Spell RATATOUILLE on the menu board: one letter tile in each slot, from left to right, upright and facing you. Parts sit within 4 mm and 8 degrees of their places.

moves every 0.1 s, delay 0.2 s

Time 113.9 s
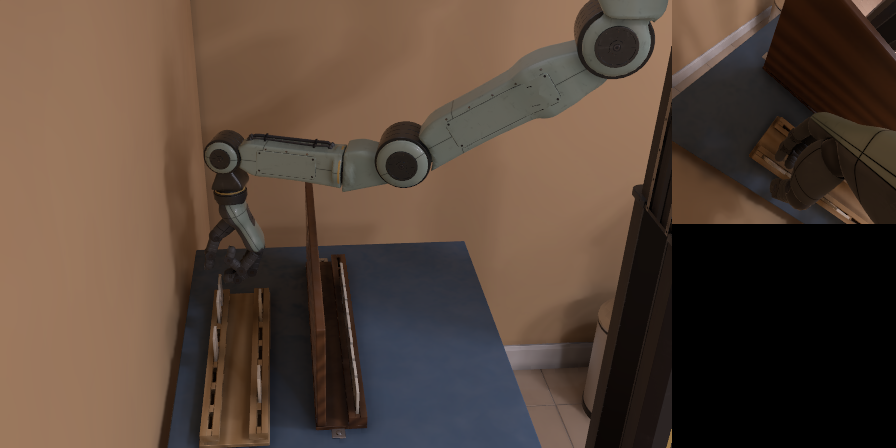C530 R440738614444582489583556501027t519533648i531579650m508579650r486548580e531668600

R500517500
R500519500i500495500m500495500
R501518500t500503501i500495500m500495500
R502512500i500495500m500495500
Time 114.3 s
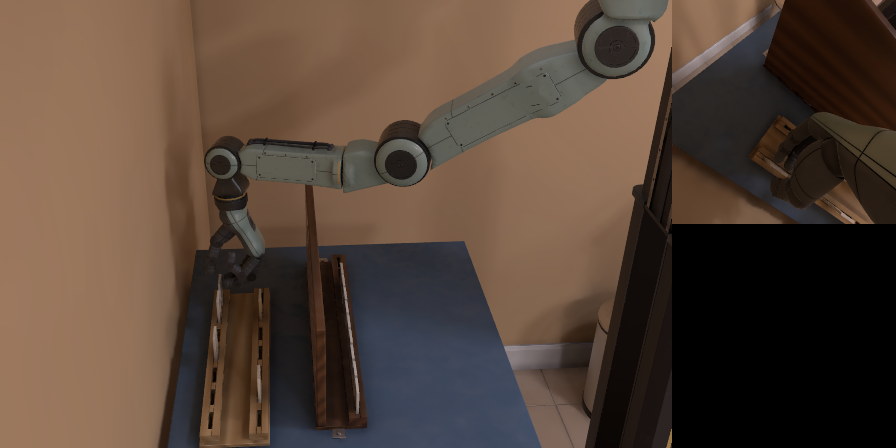C530 R440744614445583489583556501019t519537648i531575650m508575650r486548580e530666600

R502506500t500503500i500494500m500495500
R503502500t500506500i500494500m500495500
R503501500i500494500m500495500
Rt500501500i499497500m500499500
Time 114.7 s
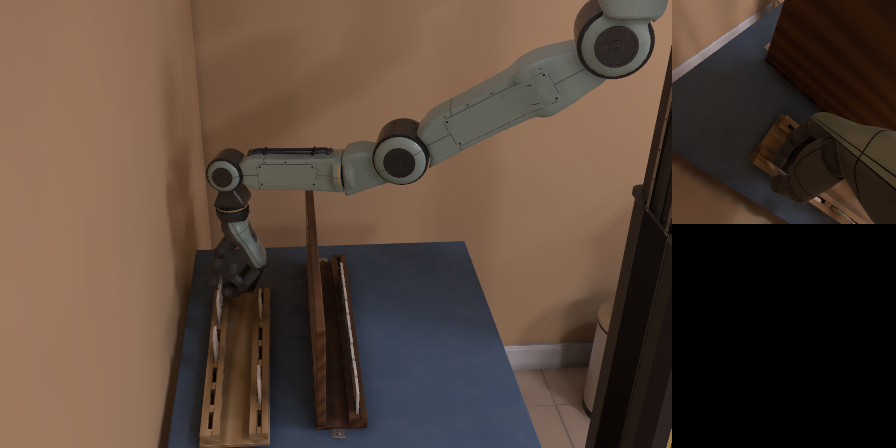C530 R441749614445582489583556501010t519539649i531569650m508569650r486548580e530667600

R501500500t500504498i499497498m500498498r500500499
Rt501508497i498496498m500497498r500500497
R500499500t501511497i499495498m500496498r500500496
R501491500t501509497
